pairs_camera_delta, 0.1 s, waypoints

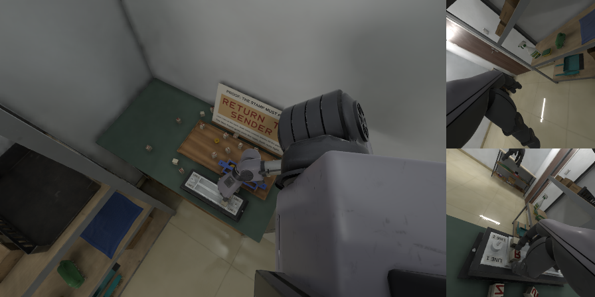R 26 203 888, -3 45 89, -76 57 -31, 12, tips 15 28 124, 22 64 126, 5 45 63, -12 43 56, -28 40 51. L -149 630 615, -3 69 72, 96 -18 22, 96, tips 15 12 123, 26 -105 124, 5 -106 125, -16 -106 122, -40 -102 103. Base. Head -83 66. Camera 1751, 0 -41 -91

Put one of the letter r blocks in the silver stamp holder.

R: position x=+0 y=+0 z=+0 grip=+1 thumb thumb_x=+0 thumb_y=-1 thumb_z=+0 index index_x=+0 index_y=+1 index_z=+0 middle middle_x=+0 middle_y=+0 middle_z=+0 ring ring_x=+0 ring_y=+0 ring_z=+0 little little_x=+0 little_y=-1 little_z=+1 | L: thumb thumb_x=+0 thumb_y=+0 thumb_z=+0 ring ring_x=+0 ring_y=+0 ring_z=+0 | base forward=+0 left=+0 turn_left=+0.0 | head pan=+0.3 tilt=+0.0
